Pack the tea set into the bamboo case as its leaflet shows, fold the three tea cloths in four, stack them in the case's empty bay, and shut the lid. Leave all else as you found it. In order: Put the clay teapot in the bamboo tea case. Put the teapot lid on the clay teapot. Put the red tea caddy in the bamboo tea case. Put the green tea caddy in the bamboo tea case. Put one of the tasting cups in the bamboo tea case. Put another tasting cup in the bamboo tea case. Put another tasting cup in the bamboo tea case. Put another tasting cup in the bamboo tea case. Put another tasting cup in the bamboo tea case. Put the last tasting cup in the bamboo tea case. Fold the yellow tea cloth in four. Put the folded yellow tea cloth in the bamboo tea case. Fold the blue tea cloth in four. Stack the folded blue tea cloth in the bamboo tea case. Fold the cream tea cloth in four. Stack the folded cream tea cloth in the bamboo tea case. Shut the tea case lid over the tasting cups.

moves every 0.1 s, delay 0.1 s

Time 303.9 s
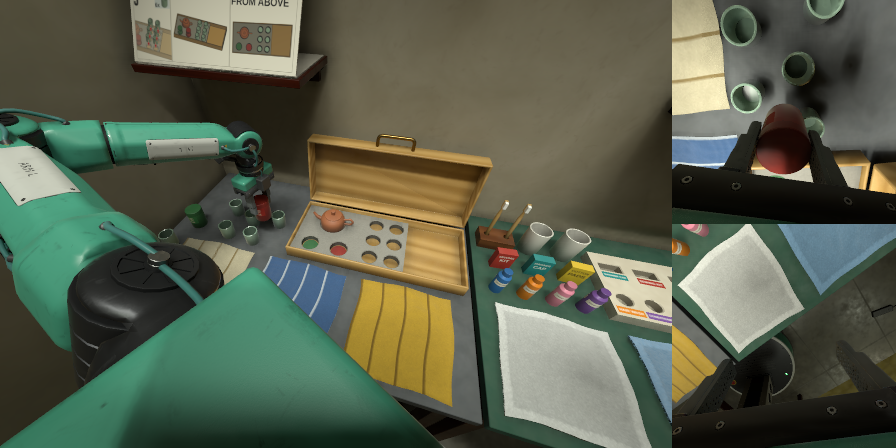C546 R633582265500600500574500433110e646541174 L443628396499600501548500588049e377549336 E543546

L544502481
L544502482
L544502482
L544503482
L544502482
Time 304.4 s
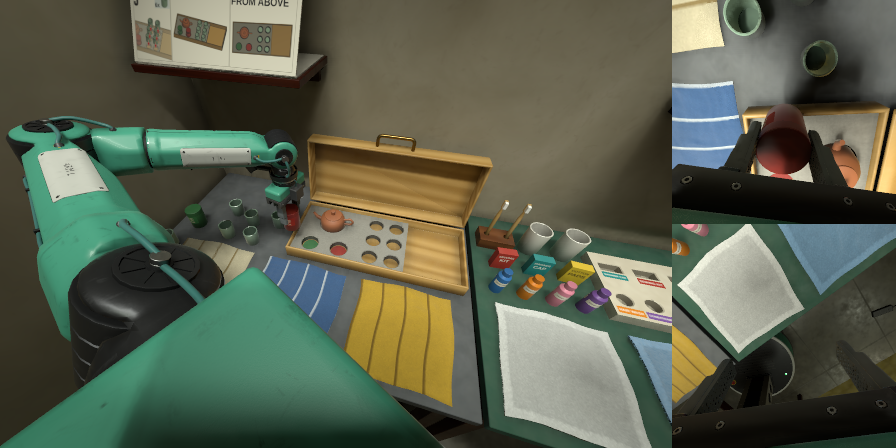C546 R633582265500600500574500433110e646541174 L466629387499600500548500588049e385556347 E543546

L544502482
L543503482
L540505483
L535508485
L530511488e525513515
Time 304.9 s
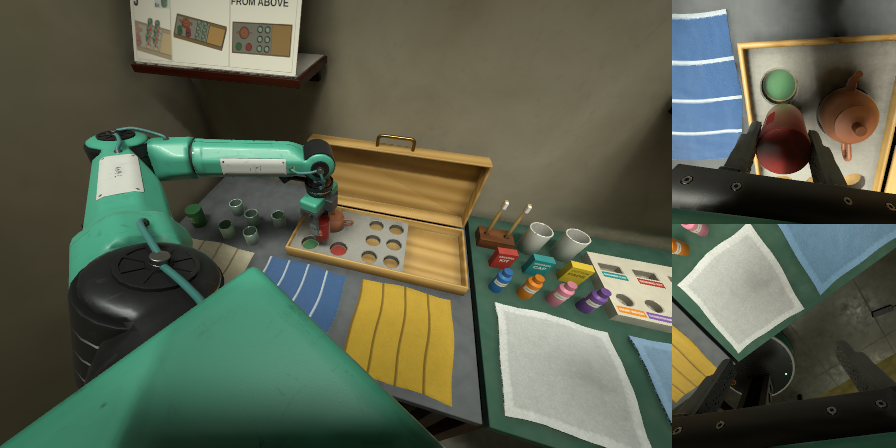C546 R633582265500600500574500433110e646541174 L491631378499600500548500588049e399566358 E543546

L525513490e521511512
L519511493e518509509
L513509494e513507506
L507505497500501499500
hold
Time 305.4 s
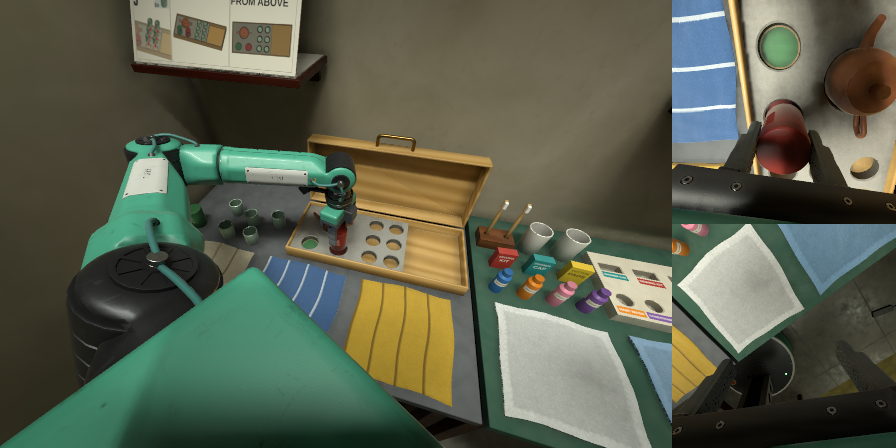C546 R633582265500600500574500433110e646541174 L502636374499600500548500588049e410572364 E543546

hold
hold
L499502499
L499504499
L499507499
L500509498
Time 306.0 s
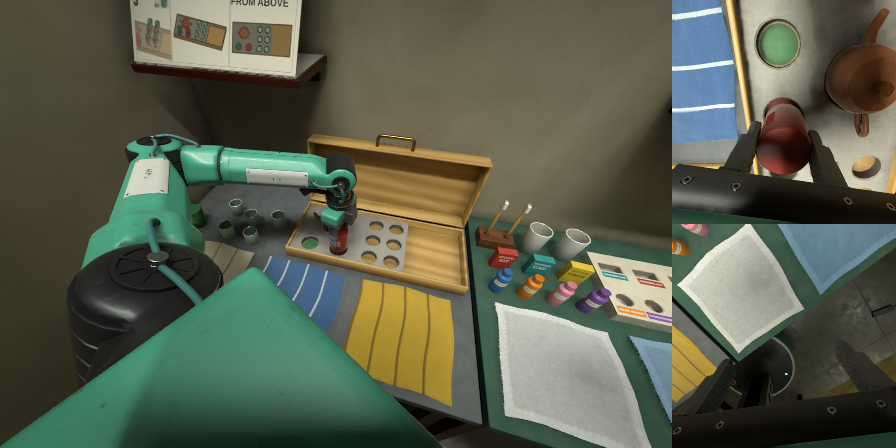C546 R633582265500600500574500433110e646541174 L502637374500600500549500587049e410572364 E543546

L500512498
L500512499
L499510500
L499508500
hold
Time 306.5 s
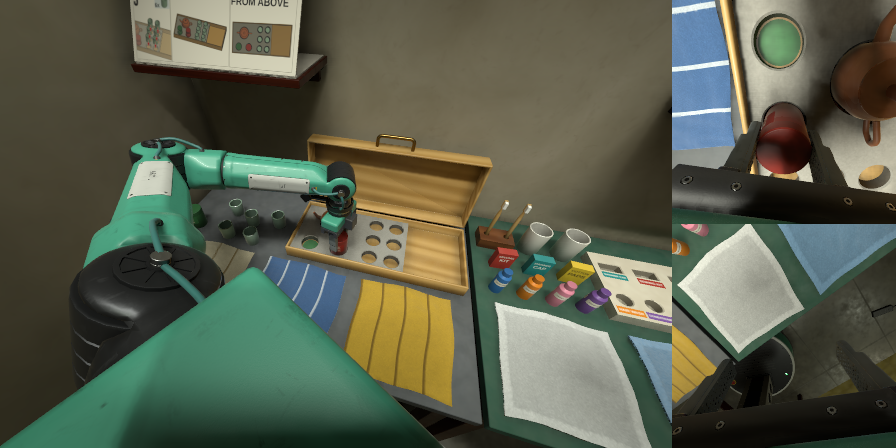C546 R633582265500600500574500433110e646541174 L502642374500600500549500587049e410574364 E543546

hold
hold
L500501499500499500513
hold
hold
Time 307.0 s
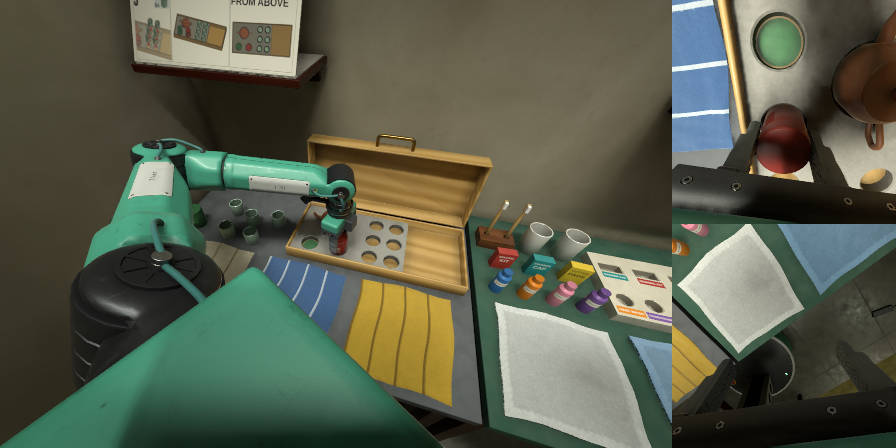C546 R633582265500600500574500433110e646541174 L502644374500600500548500588061e410574364 E543546

hold
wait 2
L499494500
L499487500
L499478499
L500473499
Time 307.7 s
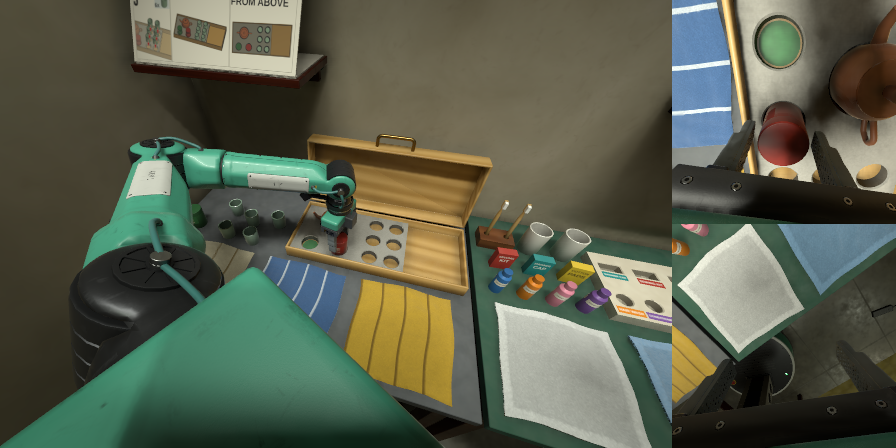C546 R633582265500600500574500433110e646541174 L502640374500600500548500588062e410573364 E543546

L500475500
L500483499
L500491499
hold
hold
